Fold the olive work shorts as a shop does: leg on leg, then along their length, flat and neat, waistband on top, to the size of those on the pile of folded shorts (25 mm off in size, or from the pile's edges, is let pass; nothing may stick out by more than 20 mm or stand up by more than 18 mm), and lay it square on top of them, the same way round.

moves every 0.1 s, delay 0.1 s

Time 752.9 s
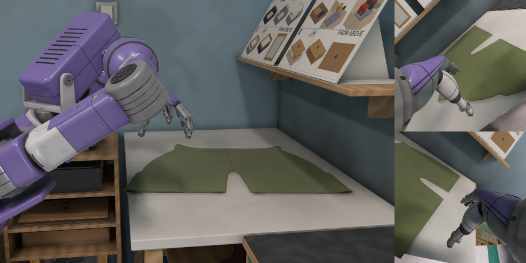C513 R480566546500600500600500503096t515488623i521606624m504606625r487607622e472530472 L463575628500600500400500497096t515512623i521394624m504394625r487393622e393580652

hold
R500498500 L500498500
R499492500e500496501 L499492500e502495500
R499485500e500491502 L499485500e503489500
R499480500e498485501 L499480500500500499500e502483500
R499476500500500499500e497482501 L500476500e503479501
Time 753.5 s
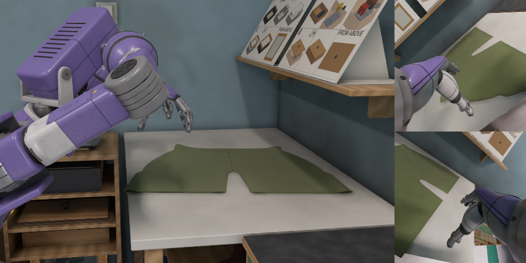C513 R479561546500600500600500503096t515488623i521606624m504606625r487607622e472528473 L462570628500600500400500498096t515512623i521394624m504394625r487393622e394577652

R500474500e496480501 L500474500e504476501
R500478500e496482500 L500478500e501479500
R500482500e497484499 L500482500e500482500
R500482500e497484499 L500482500e500482500
R501483500e497484500 L500482500e500482500
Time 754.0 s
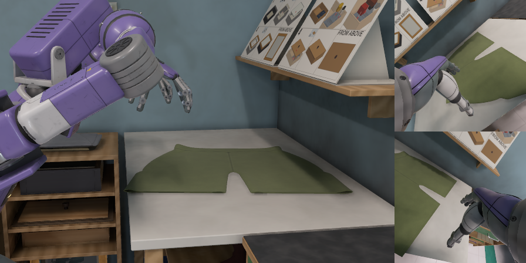C513 R479549546501600500600499503096t515488623i521606624m504606625r487607622e470518473 L462557628501600500400501497096t515512623i521394624m504394625r487393622e395566652

R500482500e498484500 L500482500e500482500
R500480500e497482500 L500480500e500480500
R500480500e497482500 L501481500e500480500
R501482500e498483499 L501482500e501481500
R501481500e498482500 L500481500e501481500
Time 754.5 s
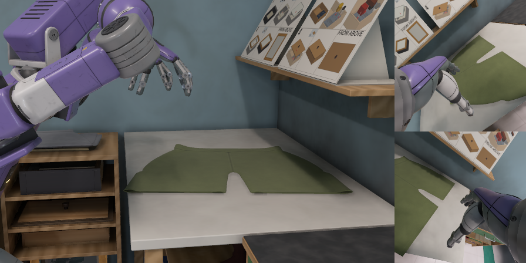C513 R479538546501600500600499503096t515488623i521606624m504606625r487607622e468509473 L462547628501600500400501497096t515512623i521394624m504394625r487393622e395555652

R501481500e498482500 L500481500e501481500
R500485500500500501500e499485499 L501485500e501484499
R501492500e500491499 L501492500500500501500e502491499
R501499500
hold
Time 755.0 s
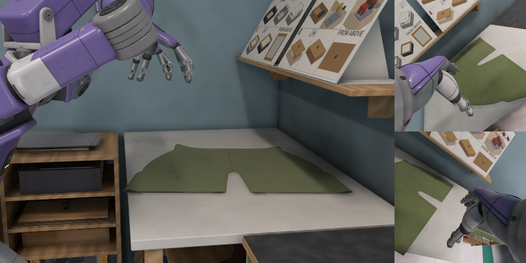C513 R480531546500600500600500503096t515488623i521606624m504606625r487607622e467500472 L463540628500600500400500497096t515512623i521394624m504394625r487393622e395547652

hold
hold
hold
B501501500
B503504501
B506508503
